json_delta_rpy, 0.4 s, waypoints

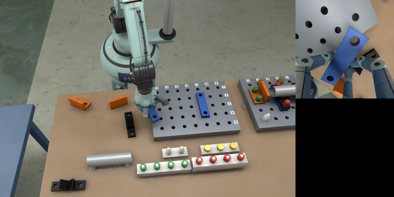R 339 51 92, -1 2 -100, 41 -91 -2, 27, tips 0 -32 146, 9 14 141, -8 14 141. Base. Camera 909 19 961, -59 4 -81, 11 99 -3

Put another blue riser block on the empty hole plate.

{"arm": {"position": {"x": -15.3, "y": 98.3, "z": -1.8}, "rotation": {"roll": 1.0, "pitch": 0.3, "yaw": -15.1}, "grip": 0.09, "thumb": {"thumb_x": 0.0, "thumb_y": 27.2, "thumb_z": -11.9}, "index": {"index_x": -9.0, "index_y": -16.0, "index_z": -8.0}, "middle": {"middle_x": 8.0, "middle_y": -17.0, "middle_z": -8.0}}, "base": {"forward": -0.2, "left": 0.1, "turn_left": 0.0}}
